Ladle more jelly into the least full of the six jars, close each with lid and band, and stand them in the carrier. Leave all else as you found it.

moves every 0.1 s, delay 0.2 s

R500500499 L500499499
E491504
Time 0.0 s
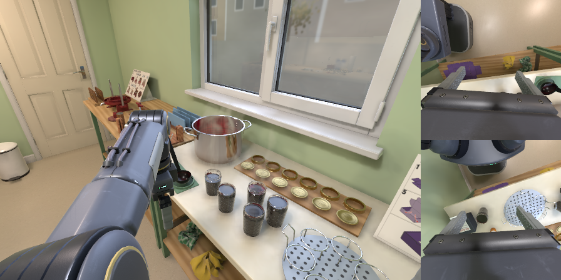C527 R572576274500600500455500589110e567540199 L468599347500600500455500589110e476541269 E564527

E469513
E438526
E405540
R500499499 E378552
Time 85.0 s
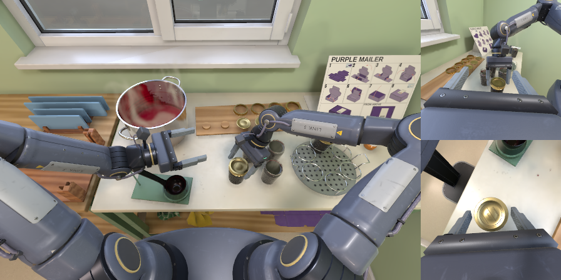C554 R525664339468592477441499581086e606583313 L492625338592515537538500407096e405550290 E500554

R501502499513465492500
R501501500512463494500
R501501500511461496500
R501501500510459499500
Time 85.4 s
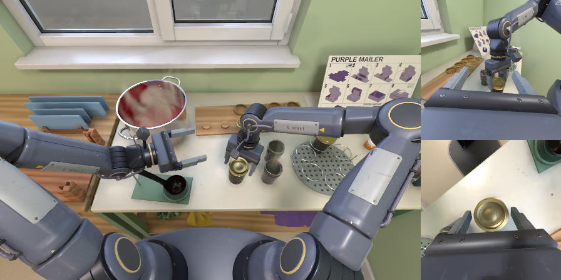C554 R525665339492599485409499542086e597579319 L492625338592515537538500407096e405550290 E500554

R501500500508459500500
R500500500505461501500
R500500499502468500500
R500500499501482500500
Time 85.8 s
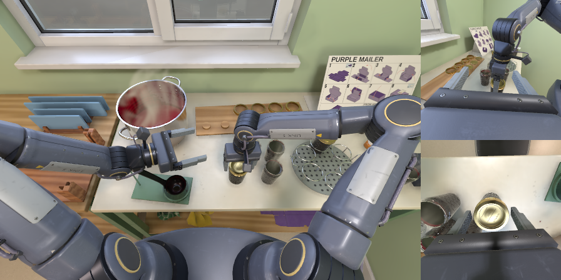C554 R526666339500600498401500483086e596579320 L492625338592515537538500407096e405550290 E500554

hold
hold
R500499499500500500460
R501499499500500500460
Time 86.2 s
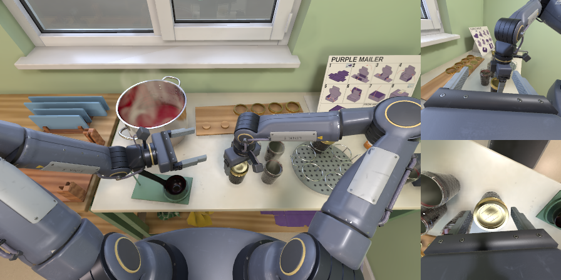C554 R525666339500600500411500454086e596580320 L492625338592515537538500407096e405550290 E500554

R501500499500500500460
R500500499
hold
R500499499500500500490
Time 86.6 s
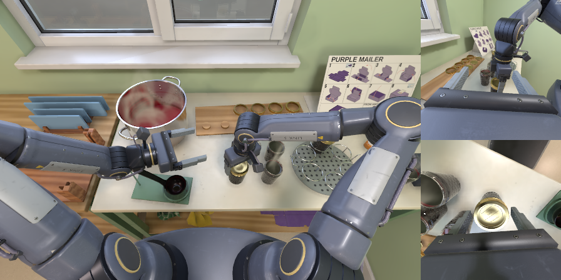C554 R526666339500600500411500454086e596580320 L492625338592515537538500407096e405550290 E500554

R500499499500500500490
R500502499500500500490
R500505499500501500500
R500506499500514500500
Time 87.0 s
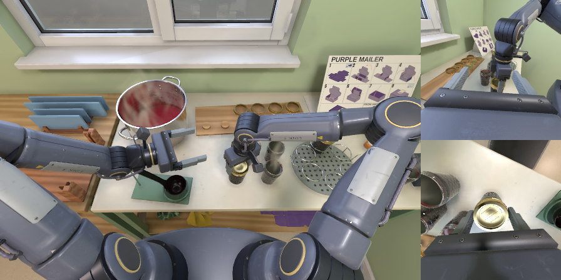C554 R525666339500600500411500454073e596580320 L492625338592515537538500407096e405550290 E500554

R500506500500533500500e498500502
R501506500500545501500
R501506500500548501500
R501506499500548500500
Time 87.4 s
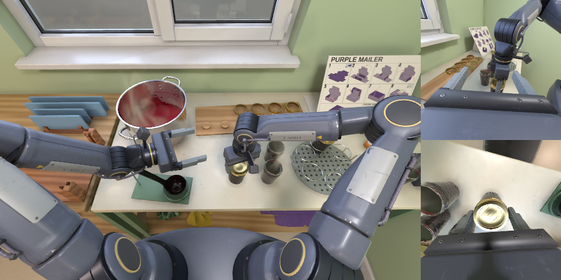C554 R525666340500600500403501475073e595579321 L492625338592515537538500407096e405551291 E500554

R501506499500549500500
R501506499500548501500e496496500
R501506499500549500500e496496500
R501506499500549500500
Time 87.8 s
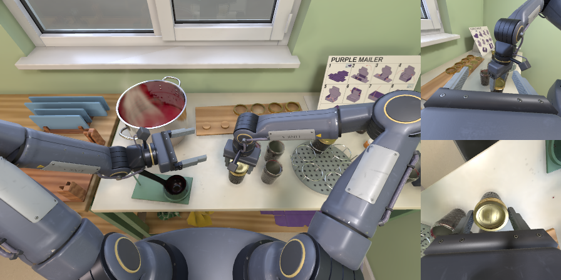C554 R525667340500600500407500535073e593575320 L492625339592515537538500407096e405551291 E500554

R501506499500548501500
R502506499500548500500
R502506499500549500500
R502506499500548500500
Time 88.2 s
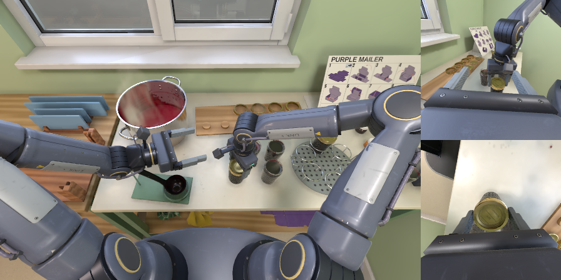C554 R525667340500600500459500591073e591571319 L492625338592515537538500407096e405550290 E500554

R502506499500549500500e494494500
R502506498500549500500e494495500
R502506498500549500500e492493500
R502506498500548500500e491493500
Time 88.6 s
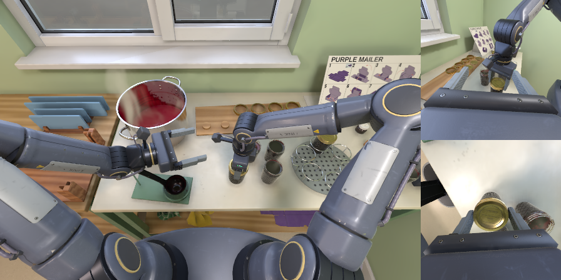C554 R525667340500600500528500596073e588567318 L492625338592515537538500407096e405550291 E500554

R502506498500549500500
R501506498500549500500
R501506498500549500500
R501506498500549500500
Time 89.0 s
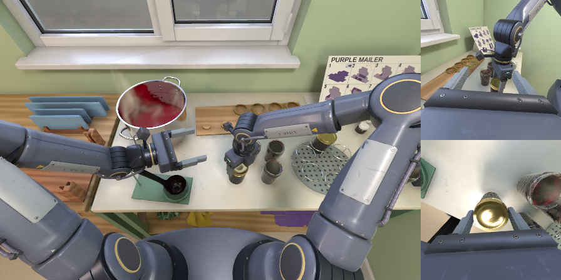C554 R525667340500600500584500554073e585563316 L492625338592515537538500407096e405551291 E500554

R501506498500549500500
R501506498500549500500
R501506498500548500500
R501506498500548500500
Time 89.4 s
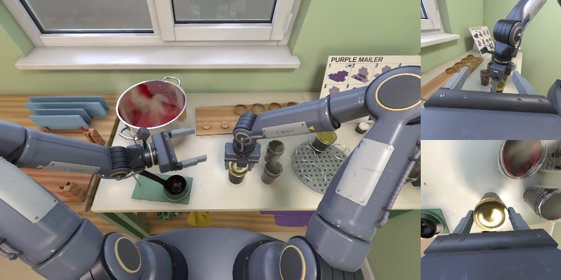C554 R525667340500600500600500495073e580558315 L492625338592515537538500407096e405551291 E500554

R501506498500549500500e489496500
R501502498500535500500
R500496498500516500500
R500490498500502500500
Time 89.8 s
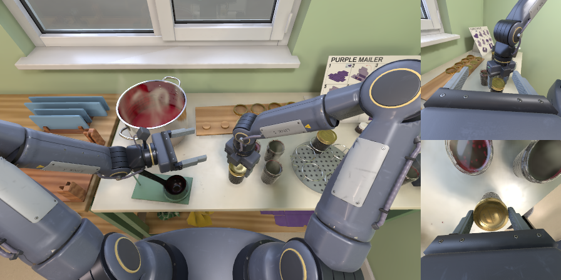C554 R526667340500600500566500425073e575554313 L492625338592515537538500407096e405551291 E500554

R500485498500495500500
R499483499500488500500
R498480500500480500500
R495476500500470500500
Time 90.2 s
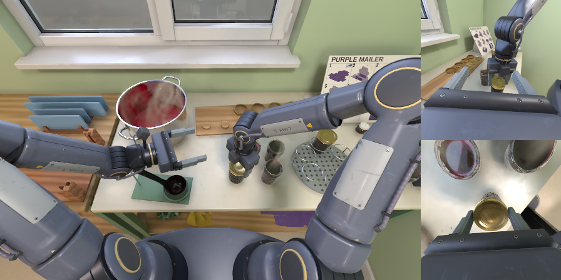C554 R525664339500600500558500419073e576552311 L492625338592515537538500407096e405550290 E500554

R493472500501462500500
R492468501501457500500
R492467500500455500500
R491467500500454500500
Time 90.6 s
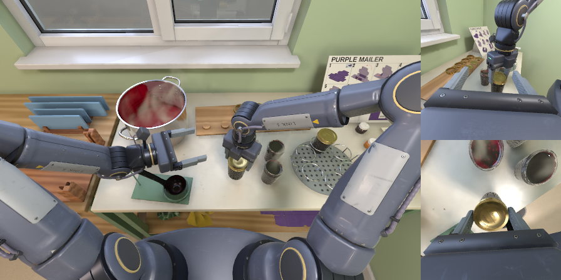C554 R524655339500600500587500450073e579551307 L492625338592515537538500407096e405550290 E500554

R491466501500453501500
R491467500500454500500
R490467500500453500500e506505503
R490468500500454500500
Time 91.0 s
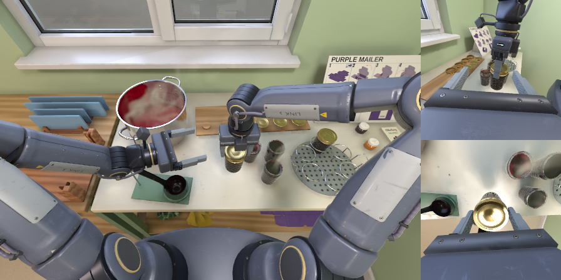C554 R520643340500600500600500507073e582550304 L492625338592515537538500407096e405550290 E500554

R490467501500454500500
R489468501500455500500 L509499496
R488469500500455500500 L521499493
R490474500500461500500 L532500498
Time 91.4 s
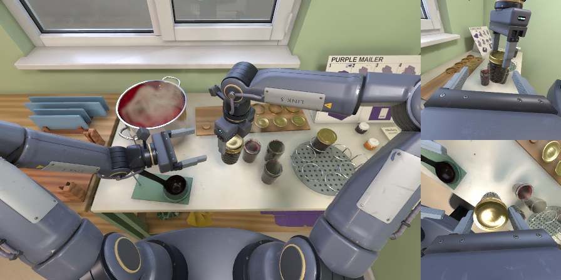C554 R515627340500600500566500575073e583552306 L492625338592515537538500407096e405550290 E500554

R491479501500469501500 L539500508
R493486501500480501500 L540499513e514512529
R497494499500492500500 L535499512
L522499507
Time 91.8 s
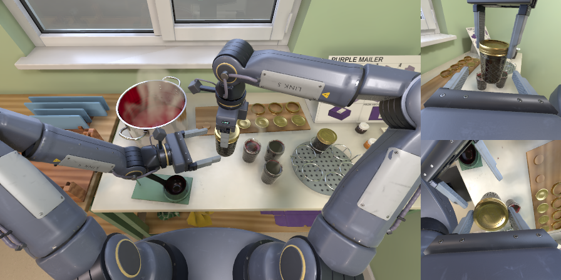C554 R511616341500600500514500599073e582554309 L504625339592515537538500407096e409553298 E500554

hold
L501499499
R500498499
L500500499500500500460
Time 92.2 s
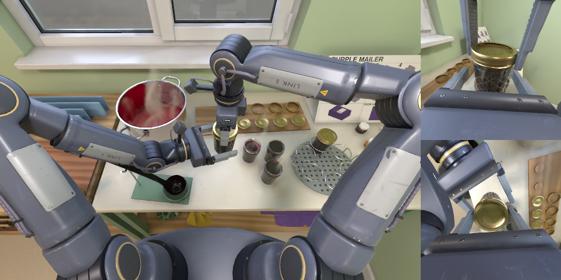C554 R510615341500600500506500600073e581554309 L514625343592515537538500407096e413556305 E500554

L500500499500500500460
L500499499500500500460
hold
L500500498500500500460
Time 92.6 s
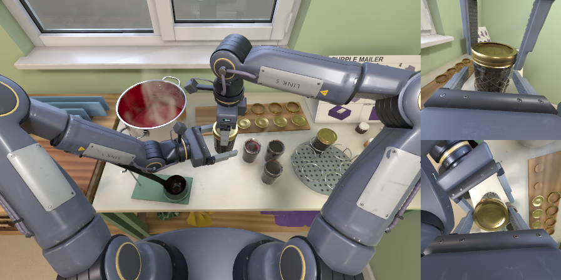C554 R510615341500600500507500600073e582554309 L514625343592515537538500407095e413556305 E500554

L500500498500500500460
L500500499500500500490
R500498499500512500500 L500499499500500500490
R500498499500529500500 L500499499500500500490
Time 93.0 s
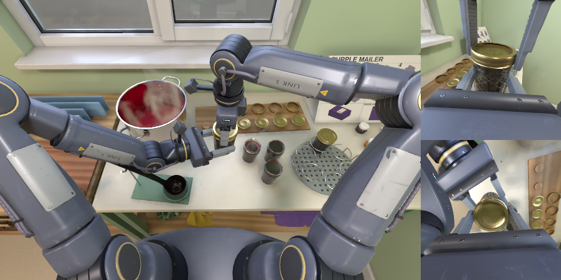C554 R510615341500600500507500600073e582554309 L514625343592515537538500407064e413556305 E500554

R500498499500540500500 L500499499
R500498498500543500500
R500498498500544500500e495491492
R500498498500544500500
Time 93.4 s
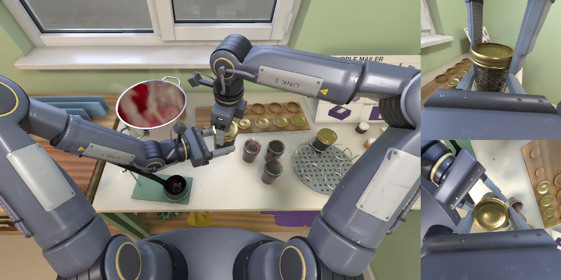C554 R510615341500600500541500591073e580551307 L514625343592515537537500407064e413556305 E500554

R500498499500544500500
R500498498500544500500
R500498498500545500500
R500498498500544500500
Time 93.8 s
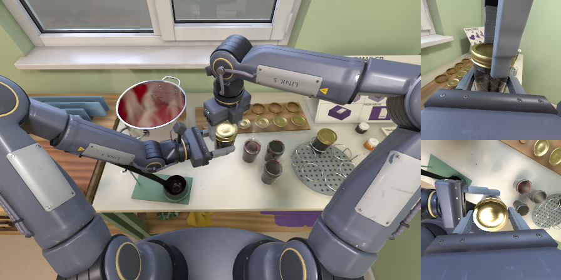C554 R510615341500600500588500547073e578547303 L514625343592515537537500407064e413556305 E500554

R500498499500544500500
R500498499500545500500
R500498499500543500500
R500498499500539500500
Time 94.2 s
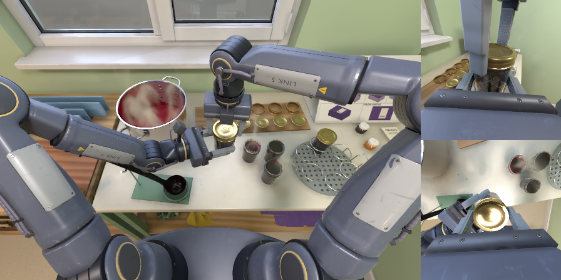C554 R510615341500600500599500485073e575543299 L514625342592514535536500407064e413556305 E500554

R500498499500527500500
R500498500501514500500
hold
hold
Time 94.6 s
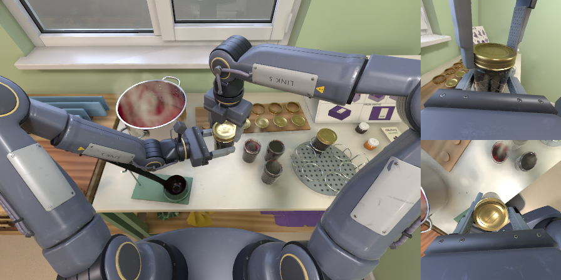C554 R510615341500600500580500440073e573541297 L514625342593515535535500406065e413556305 E500554

hold
hold
hold
hold
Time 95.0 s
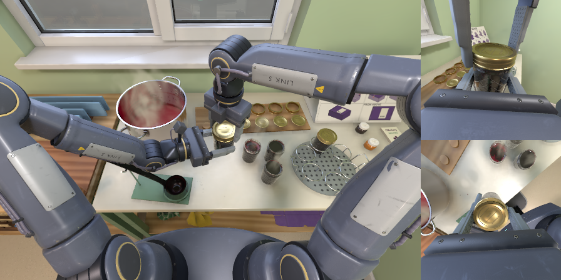C554 R510615341500600500578500438073e573541297 L514625342592515535536500407064e413556305 E500554

R500499499500514501500 L499498500
R500499499500523501500
R499499498500518500500
R498499498
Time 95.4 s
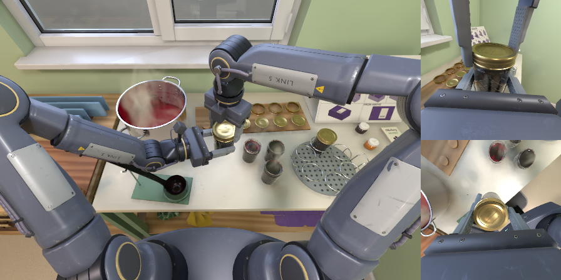C554 R510615341500600500574500433073e572541296 L514625342592515535536500407064e413556305 E500554

hold
hold
L501497501501496500534
hold
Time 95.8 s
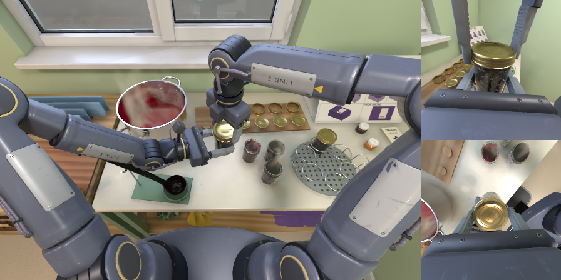C554 R510615341501600500565499424073e572540296 L514625342593515534534500406063e412556305 E500554

hold
hold
R499499499500503501500
hold
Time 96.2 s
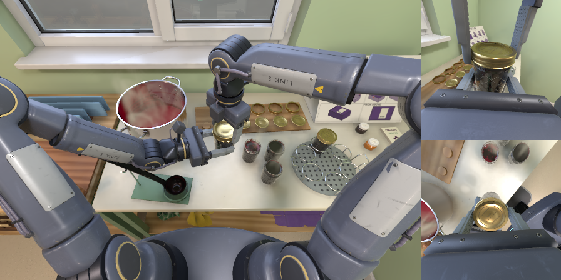C554 R510615341501600500565500424073e572540296 L514625342593515534535500406068e412556305 E500554

hold
L500500499
R504497500
R518496505500497500500
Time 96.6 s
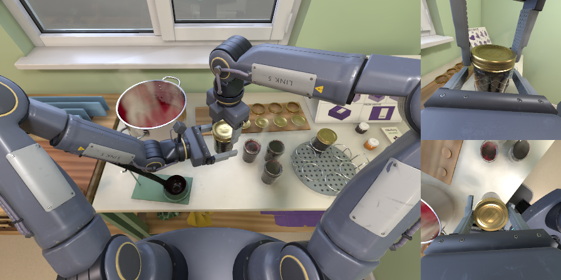C554 R510615341500600500562500422073e572540296 L514625343592515537537500407097e413556305 E500554

R535495511500493500500
R548498515501490500500
R553502515501489500500e523503488
R556508514500488500500e522504490
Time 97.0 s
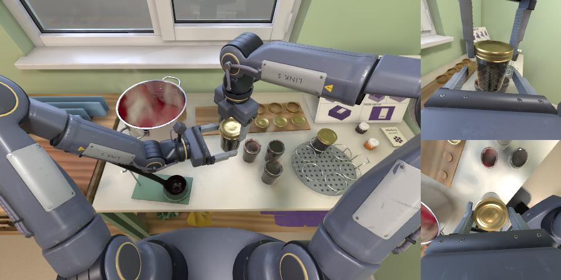C554 R517615344500600500566500425073e575540293 L514625343592515537537500407097e413556305 E500554

R556514512500488499500
R555517511500488499500
R555518510500488500500
R555519511500487500500
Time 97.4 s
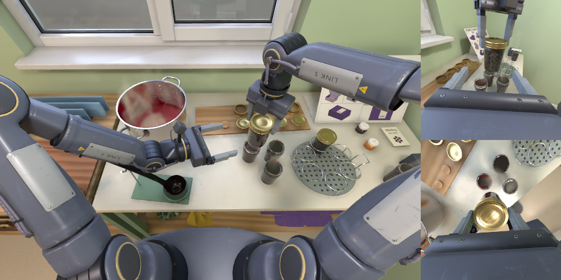C554 R538618350500600500577500436073e584541288 L514625343592515537537500407097e413556305 E500554

R554518510500487500500
R554518510500488500500
R555518510501488499500
R555516510501488499500
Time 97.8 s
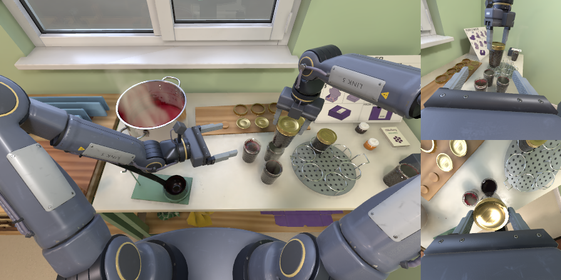C554 R564628356500600500589500454073e591544286 L514625343592515537537500407097e413556305 E500554

R553514510500488500500
R547510509500489500500
R536506507500492500500
R519501503500495499500
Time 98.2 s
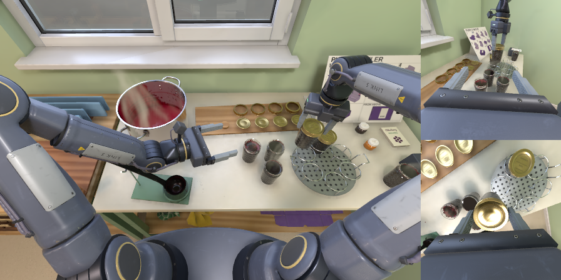C554 R585635361500600500595500468073e598550288 L514625343592515537538500407097e413556305 E500554

hold
hold
hold
hold
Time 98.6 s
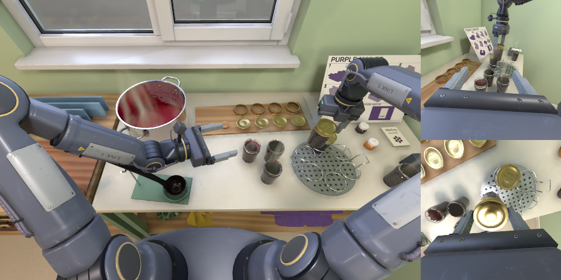C554 R599638363500600500598500478073e601553289 L514625343592515537538500407097e413556305 E500554

hold
hold
R498497499 L499500498
hold
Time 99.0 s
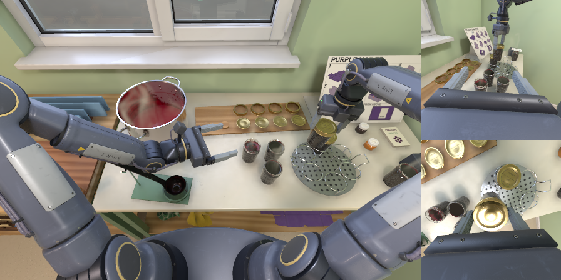C554 R598638364500600500598500478073e601553289 L514625343592515537537500407097e413556305 E500554

R498498499
hold
hold
hold
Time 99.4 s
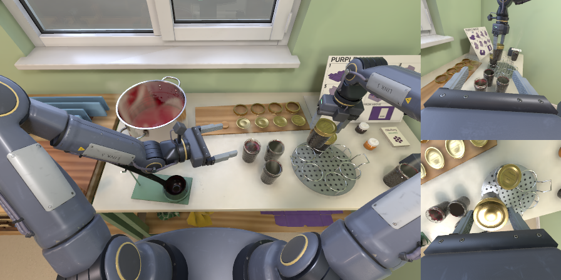C554 R598638364500600500598500478073e601553289 L514625343592515537537500407097e413556305 E500554

R499510498
R499524498
R499533498
R499536498
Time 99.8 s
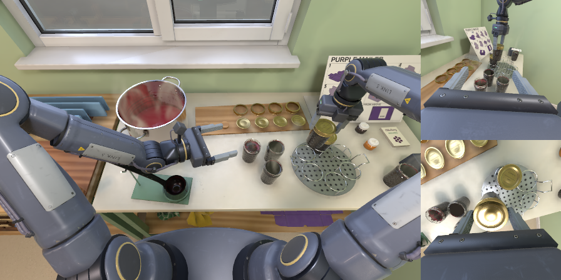C554 R598638364500600500598500478073e601553290 L514625343592515537537500407097e413556305 E500554

R500535499
R500530499
R499524499
R499519499
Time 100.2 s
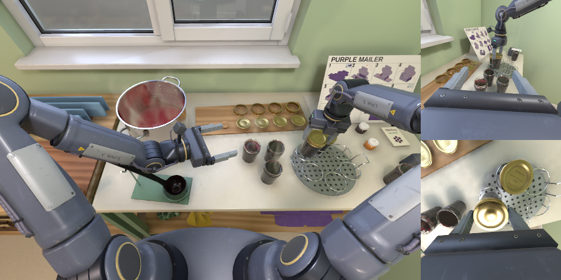C554 R598654363500600500598500478073e604559295 L514625343592515537538500407097e413556305 E500554

R499512499
R499507499
R499502499
hold
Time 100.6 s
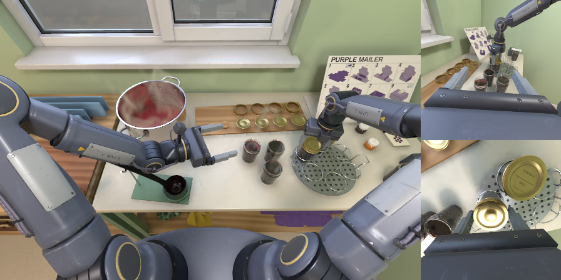C554 R598665363500600500598500478073e606564298 L514625342592515537538500407097e413556305 E500554

hold
R499500499500500500510
R499500499501500500508
hold
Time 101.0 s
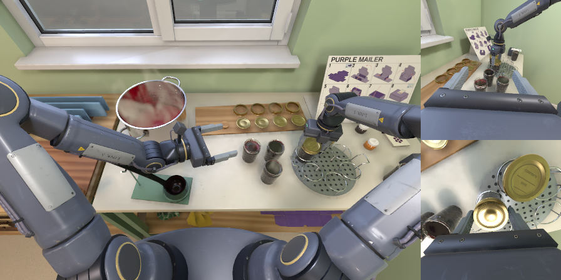C554 R598666364500600500598500478073e606564299 L514625343592515537537500407097e413556305 E500554

R500500499500500500500
R500489499
R500472499
R499460499
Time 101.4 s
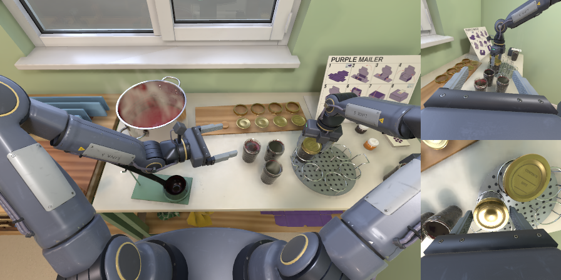C554 R598667364500600500598500478081e606564299 L514625343592515537537500407097e413556305 E500554

R499460498
R499470499
R500485499
hold
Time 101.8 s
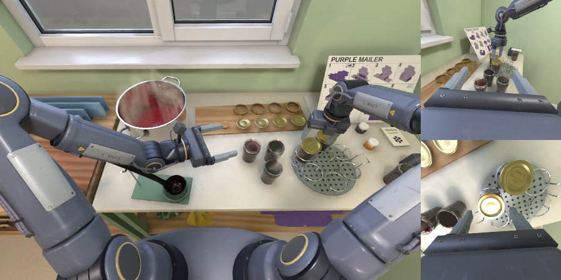C554 R598653364500600500598500478081e604558294 L514625343592515537537500407097e413556305 E500554

hold
hold
hold
hold
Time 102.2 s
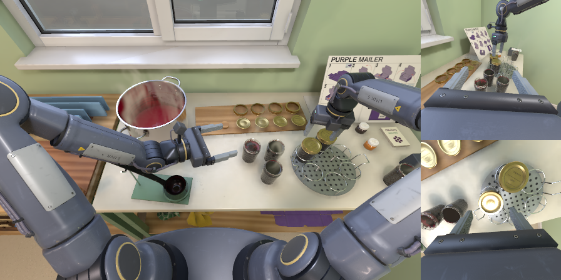C554 R598649363500600500598500478081e603557293 L514625343592515537537500407097e413556305 E500554

R500500499
hold
hold
hold
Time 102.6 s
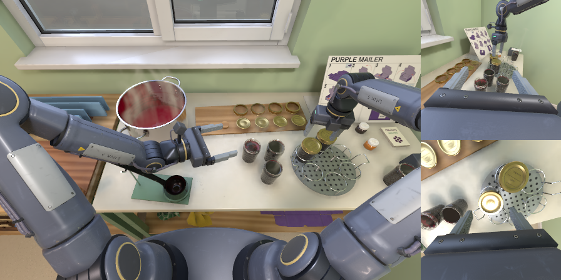C554 R598649364500600500598500478081e603557293 L514625343592515537537500407097e413556305 E500554

B500496500
B500484501
B500469502
B499456503
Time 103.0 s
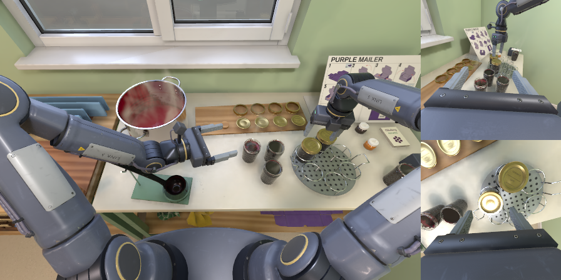C554 R598649364500600500598500478081e604557293 L514625343592515537537500407097e413556305 E500554

B499448503
B499448503
B500455502
B500469502
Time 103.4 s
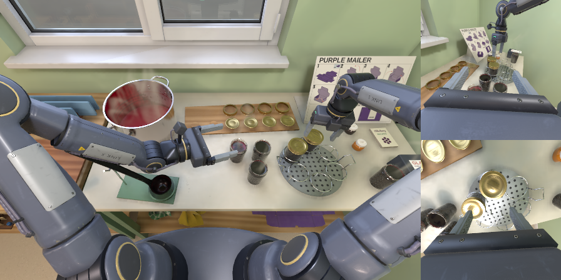C554 R598649363500600500598500478081e603557293 L514625343592515537537500407097e413556305 E500554

B500485501
hold
hold
hold
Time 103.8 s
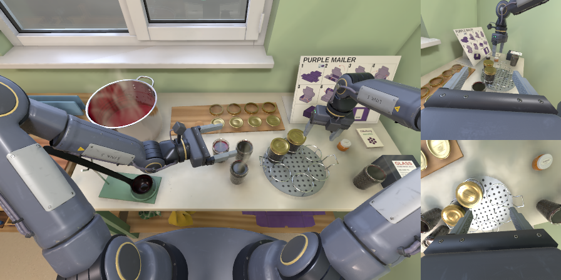C554 R597650364500600500598500478081e601557293 L513625343592515537538500407097e411556305 E500554

hold
hold
hold
hold
